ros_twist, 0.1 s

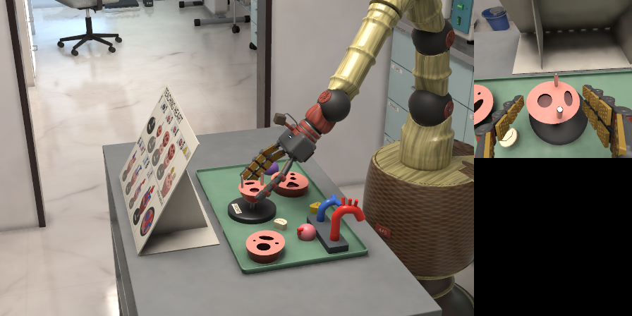R 716 -1 82, 65 -29 -70, -41 -91 -1, 98. Base. Camera 1688 1173 870, -56 -71 -42, -79 62 -1

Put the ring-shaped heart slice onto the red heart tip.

twist: {linear: {x: -0.007, y: 0.029, z: 0.131}, angular: {x: -0.02, y: 0.02, z: 0.09}}
gripper: {position: 0.110}
cmd_vel: {linear: {x: 0.000, y: 0.000}, angular: {z: 0.00}}
